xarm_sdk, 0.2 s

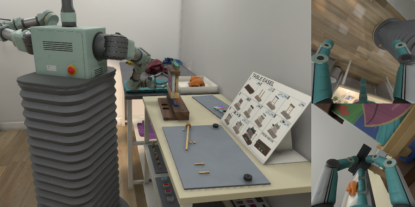R 605 -297 142, 24 -96 12, 1 -13 -99, 23, tips 0 -22 145, 17 5 144, -18 5 144. L 321 352 280, -1 0 -100, 0 -100 0, 142, tips 0 82 146, 72 -41 146, -72 -41 146. Base. Camera -999 -752 571, 89 30 -33, 33 -94 2
right.set_servo_cartesian([605.4, -297.4, 142.1, -82.8, -1.2, -166.1])
right.set_gripper_position(136)
right.move_thumb(0.0, -21.8, 145.3)
right.move_index(17.3, 4.8, 143.8)
right.move_middle(-17.6, 5.3, 144.2)
left.set_servo_cartesian([320.8, 352.4, 280.4, 180.0, 0.4, 0.0])
left.set_gripper_position(850)
left.move_thumb(0.0, 82.2, 146.1)
left.move_index(72.0, -41.4, 146.2)
left.move_middle(-71.9, -41.2, 145.9)
base.move(0.0, 0.0, 0.0)

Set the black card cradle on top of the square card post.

right.set_servo_cartesian([603.8, -297.7, 134.4, -83.7, -1.4, -166.3])
right.set_gripper_position(47)
right.move_thumb(0.0, 1.2, 133.3)
right.move_index(-3.7, -2.2, 131.8)
right.move_middle(5.4, -2.7, 130.2)
left.set_servo_cartesian([321.5, 352.0, 280.5, 180.0, 0.4, 0.0])
left.move_thumb(0.0, 82.6, 146.9)
left.move_index(71.1, -41.5, 146.1)
left.move_middle(-71.5, -41.1, 146.0)
